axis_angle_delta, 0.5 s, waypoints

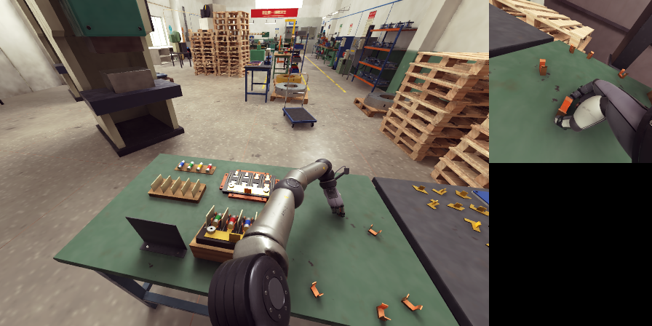R -262 -570 874, -47 -1 -88, -3 100 0, 20, tips 13 16 105, 13 62 105, 6 36 62, -8 34 55. Base. Head -80 38. Camera 63 -88 1457, 14 -78 -62, -98 -17 0

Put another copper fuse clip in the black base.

position: 0.0 0.0 0.0; gripper: 0.0; thumb: 0.0 0.9 -0.1; index: 0.0 -1.0 -0.1; middle: 0.0 0.0 0.0; ring: 0.0 0.0 0.0
base: 0.0 0.0 0.0
